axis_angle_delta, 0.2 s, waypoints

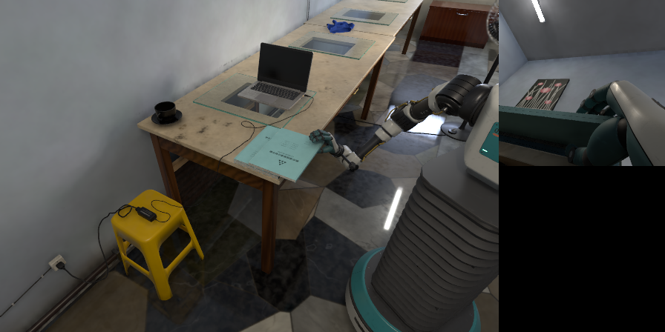R 253 -554 807, 98 -17 5, -5 2 100, 39, tips 15 20 124, 21 74 125, 4 74 125, -13 75 121, -27 76 110. Base. Camera 975 246 1579, -35 -68 -65, -88 47 -2

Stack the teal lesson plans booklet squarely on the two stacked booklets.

position: -3.1 2.2 0.0; rotation: 0.48 0.88 0.00 1.8; gripper: 4.0; thumb: 0.0 0.0 0.0; index: 0.0 0.0 0.0; middle: 0.0 0.0 -0.1; ring: 0.0 0.0 0.0; little: -0.1 0.0 0.0
base: 0.0 0.0 0.0
